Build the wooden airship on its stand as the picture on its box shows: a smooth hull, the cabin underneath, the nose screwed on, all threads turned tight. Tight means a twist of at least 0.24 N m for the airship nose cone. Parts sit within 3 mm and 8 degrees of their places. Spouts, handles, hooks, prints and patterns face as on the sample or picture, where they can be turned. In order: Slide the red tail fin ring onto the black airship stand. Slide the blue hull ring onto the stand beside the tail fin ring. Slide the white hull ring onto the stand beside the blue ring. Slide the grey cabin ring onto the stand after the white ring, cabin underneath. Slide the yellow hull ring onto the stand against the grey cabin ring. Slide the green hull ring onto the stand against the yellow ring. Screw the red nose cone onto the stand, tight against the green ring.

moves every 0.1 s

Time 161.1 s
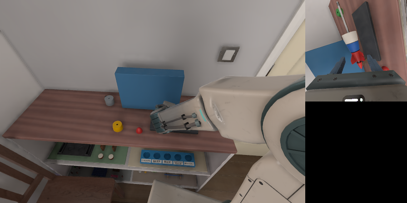C546 R519629354513572569466568435069e543522264 E517546

R445501501501510517506
R444502503500510516500
R444503506500510515500
R444504509500510515500
R444505512500510515500
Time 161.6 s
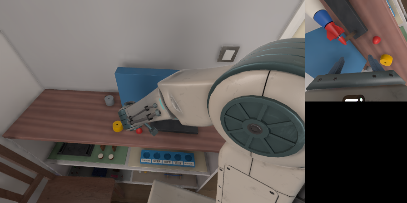C546 R489630356505574567436554445075e533526275 E517546

R445505515500511515500
R447505518499511515500
R448505521499511515500
R450505525500512514500
R453506528501512514500
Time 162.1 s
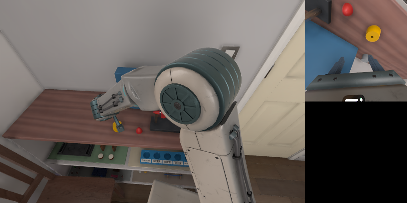C546 R461633366499575566414534461075e519535289 E517546

R456508533501512514500
R460508538501513514500
R466510542502513514500
R472512545503513514500
R481513543503512512500
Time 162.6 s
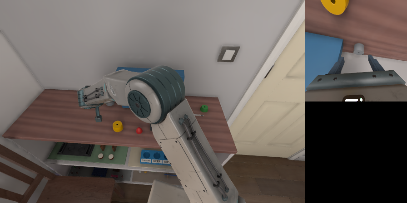C546 R442637384497574568403513481075e505551303 E517546

R490514538503510510500
R496513528503507507500
R499511517503503504500
R500507508
R501502503
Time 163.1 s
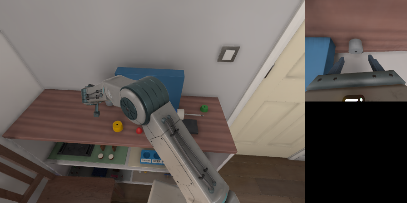C546 R437645399496570571400500495075e500561309 E517546

R501500501500500500500
hold
hold
R501502501
R500505503
